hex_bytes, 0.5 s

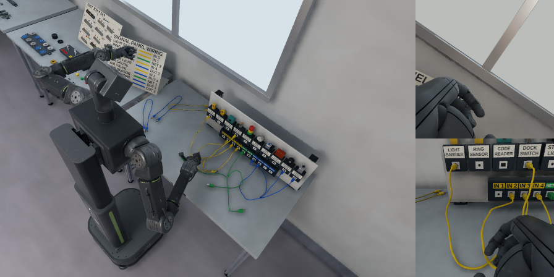R 65 1306 850, -35 75 56, 84 -1 54, 14, tips 14 21 90, 15 58 92, 5 36 63, -8 34 55, -18 33 50. L -291 1002 1320, 96 26 -12, -12 0 -99, 14, tips 14 -21 90, 14 -58 91, 5 -37 62, -9 -33 56, -18 -33 50. Base. Camera 1390, 10 79 60, 99 -13 0

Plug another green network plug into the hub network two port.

71C7D897285A75E7AFD3F8008008008008008008008008008008008008008008007FD7FF7FB800800800D3B800800800800800800800800800800800800800800800800800800
